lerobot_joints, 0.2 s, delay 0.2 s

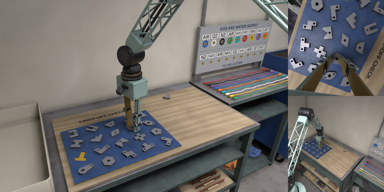R joints 69 48 95 0 38 -81, 328 -780 905, 0 0 -100, 21 -98 0, 40. Torso joints 154. Base. Camera 714 -21 1485, -45 -77 -45, -86 51 0
{"j1.pos": 69.0, "j2.pos": 47.6, "j3.pos": 94.6, "j4.pos": -0.4, "j5.pos": 37.7, "j6.pos": -80.7, "grip.pos": 23, "t1.pos": 154.0, "forward.pos": 0.0, "left.pos": 0.0, "turn_left.pos": 0.0}

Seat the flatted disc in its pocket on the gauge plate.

{"j1.pos": 69.0, "j2.pos": 47.6, "j3.pos": 94.6, "j4.pos": -0.4, "j5.pos": 37.7, "j6.pos": -80.7, "grip.pos": 31, "t1.pos": 154.0, "forward.pos": -0.1, "left.pos": 0.0, "turn_left.pos": 0.0}
